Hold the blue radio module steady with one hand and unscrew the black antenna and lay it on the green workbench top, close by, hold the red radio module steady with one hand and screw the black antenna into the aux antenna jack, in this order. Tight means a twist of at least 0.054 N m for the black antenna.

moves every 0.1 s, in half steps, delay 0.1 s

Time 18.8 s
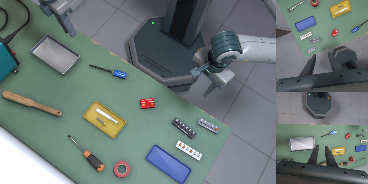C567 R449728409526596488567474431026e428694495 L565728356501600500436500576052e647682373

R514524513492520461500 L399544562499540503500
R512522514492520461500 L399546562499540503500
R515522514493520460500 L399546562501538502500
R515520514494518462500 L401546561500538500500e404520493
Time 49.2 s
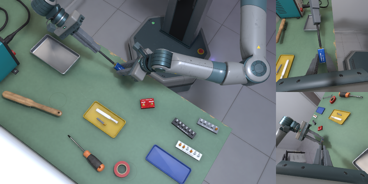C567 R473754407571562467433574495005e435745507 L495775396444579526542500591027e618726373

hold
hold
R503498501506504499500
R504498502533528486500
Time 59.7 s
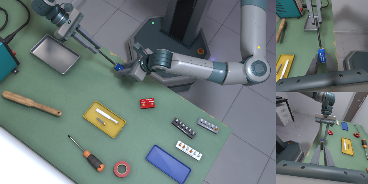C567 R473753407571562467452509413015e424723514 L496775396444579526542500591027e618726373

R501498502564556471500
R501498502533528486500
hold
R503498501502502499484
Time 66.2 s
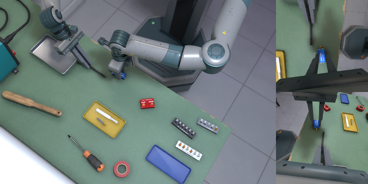C567 R461786405549580466443500418023e425728513 L495788396500600500539500592027e579713379

R501498502502500503500
hold
hold
R503488501498500497500
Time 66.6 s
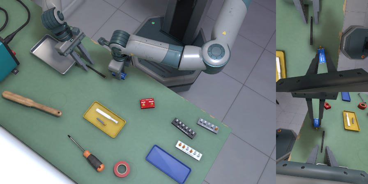C567 R461787405547582467443500418030e425727513 L495788396500600500539500592027e579713379

R504480500495500491500 L503500501500500500525
R506470499490500487500
R508466498489500485500 L501496502
R511462496489500485500 L501484502e496488500
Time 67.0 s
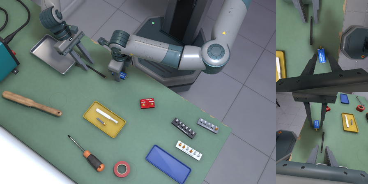C567 R461784405550579465443500418030e425728514 L495788396500600500539500592052e578713379

R517460490489500485500 L503468501499498503500e502480496
R529464481491500489500 L502448499499496507500e511472491
R539468475495500491500 L504434495499492514514
R546474472 L515430482498486524500
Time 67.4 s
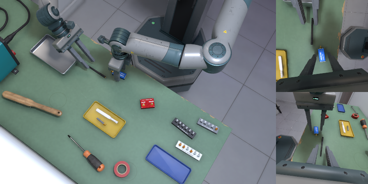C567 R463778403557572460443500418030e425729515 L495784396499600500538501593052e579710379

R545478470 L534440467499482531500
R534486478 L551460452500478537500
L561478445501478538500
L564490443501478538500
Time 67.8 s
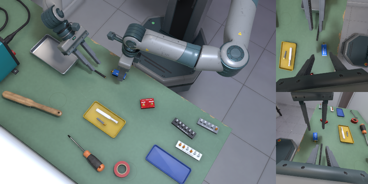C567 R470774398558571460443500418030e426729511 L499773391482598498528507596066e594707373

L566494442503480537500
L565494440504480539500e651530499
L567494439507480540500
L567492439507480540500
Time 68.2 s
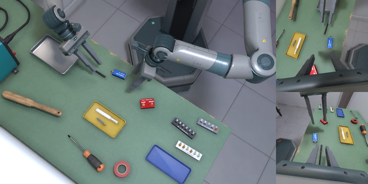C567 R471774398558571460443500418030e427729510 L510772380460592495513511599066e621712370

L568492441508480539500
L566492442508482539500
L564496443508482539500
L553512451510484538500
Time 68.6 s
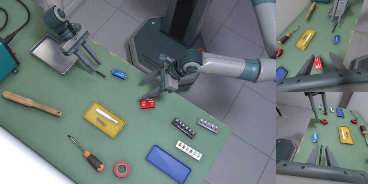C567 R471774398558571460443500418030e427729510 L522771370441580493499507600066e647717374

L538528465509486536500
L520528479507490524500
L509516492
L502502499500498504500
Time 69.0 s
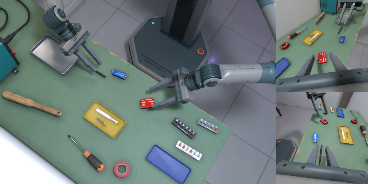C567 R471774398558571460443500418030e427729510 L529774362426567492489501599066e663722381

hold
hold
R501520502 L492524502
R500542504 L482548501
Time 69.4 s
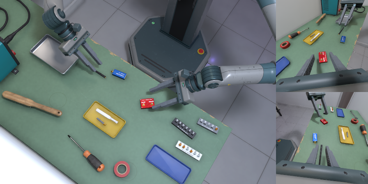C567 R471774398558571460443500418030e427729510 L530775362425565491488500599066e664722381

R500554504 L478560501
R499548503 L480550502e472524495
R499538503 L489530501
R499528503
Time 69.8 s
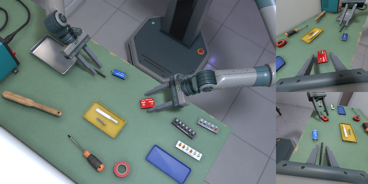C567 R471782398558571460443501418030e428733510 L526784361425566491489500599066e660727381

R501516502
hold
hold
R499498503498498501470 L501498502500500500460
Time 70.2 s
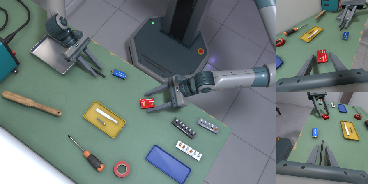C567 R471786398558571460443500418030e429735510 L526785362425565491489500599066e660727381

L501498502500500500460
L501498502500500500460
L501498502500500500490
R501498502 L501498502500500500490
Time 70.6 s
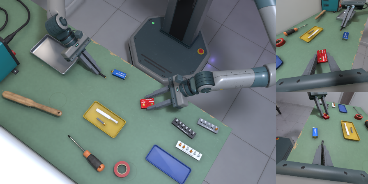C567 R471786398558571460444500417007e429735511 L526785361425565491489500599041e660727381

L499498503500500500490
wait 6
R499498503
L499498503
hold
hold
hold
R501466502
R501432502e488462495
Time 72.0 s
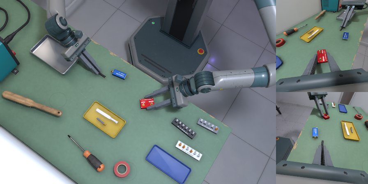C567 R471786398558571460444500417007e429735511 L526785362425565491489500599041e659727381

R499394503
R499384503
R502412503
R501454502502500499500
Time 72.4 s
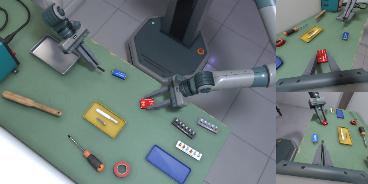C567 R471769398558571460443499417007e426727511 L526785362425565491489500599041e659727381

R501486502
hold
hold
R501498502473470518500
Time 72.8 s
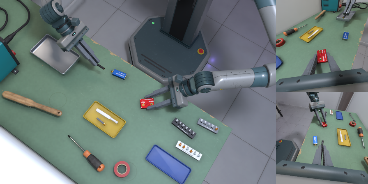C567 R471766398558571460443500418007e425724510 L526785362425565491489500599041e659727381

R501498502448440534500
R502498503430416547500
R502498503427412551500
R501498502427410551500e508516491
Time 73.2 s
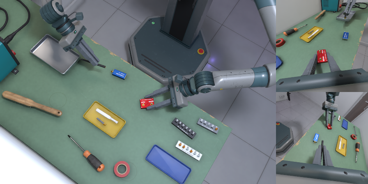C567 R471766398558571460478466409007e426727510 L526785362425565491489500599041e659727381

R501498502427410551500
R501500502427410551500
R501498502426410551500e506512494
R499498503426410551500
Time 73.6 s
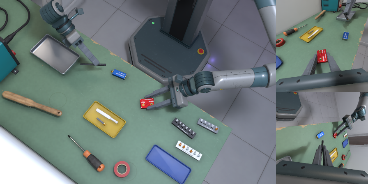C567 R471766398558571460539433437007e427730510 L526785362425565491489500599041e659727381

R501498502425410550500
R501498502425410550500
R506500499427412549500
R529496479442428540500
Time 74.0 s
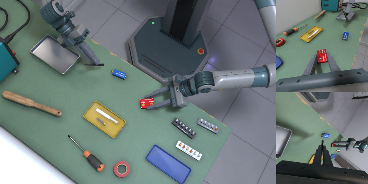C567 R471766398559571460577437501007e428732509 L526785362425565491489500599041e659727381

R559494457459446528500e526502444
R581492440470460520500
R587492434473466518500
R588494436472466516500
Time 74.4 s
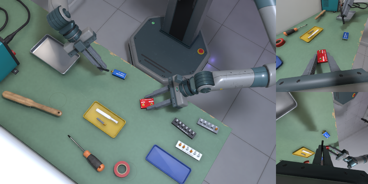C567 R481765390560571462579456542007e432733502 L526785362425565491489500599041e659727381

R588494436472466516500
R586494437474468515500
R588492436474468515500
R587492434474468515500
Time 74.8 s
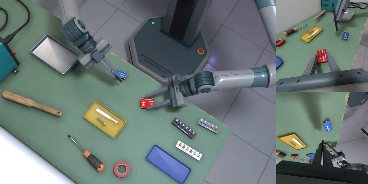C567 R496765379561570463572472564007e440734488 L526785361425565491489500599041e659727381

R587492434472466516500e561488421
R588492436471466514500e563486425
R583494439473468513500
R570508449476474511500
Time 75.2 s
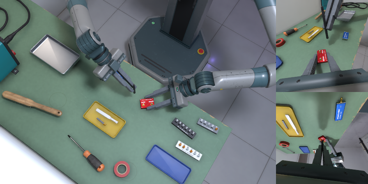C567 R509764368562570465560487579007e450732475 L526785361425565491489500599041e659727381

R554526462483480510500
R532538479
R514538492
R502526499
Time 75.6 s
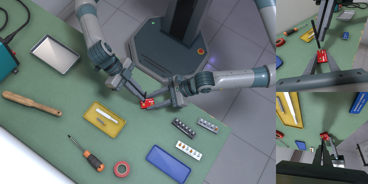C567 R520769360563570465548500587007e459733466 L526785361425565491489500599041e659727381

R499512503
hold
hold
hold
hold
